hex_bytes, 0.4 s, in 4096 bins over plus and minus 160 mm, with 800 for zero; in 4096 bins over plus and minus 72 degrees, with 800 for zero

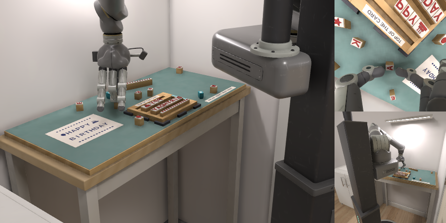R -168 479 1241, 0 100 -8, -1 -8 -100, 25, tips 0 -26 158, 30 124 157, 0 23 161, -30 122 159. Base. Camera 1387, -1 39 92, 100 1 0

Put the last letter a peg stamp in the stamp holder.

8007F9866800800800E9980084D7FF8008008008007A37F78007E581A800800800
